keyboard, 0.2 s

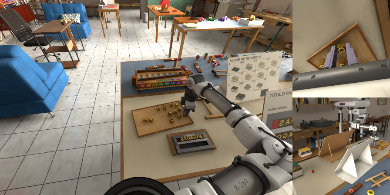R 233 567 471, 0 100 0, -13 0 -99, 24. Base. Head -8 43. Camera 602, 0 69 73, 100 0 0

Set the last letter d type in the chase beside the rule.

> x24
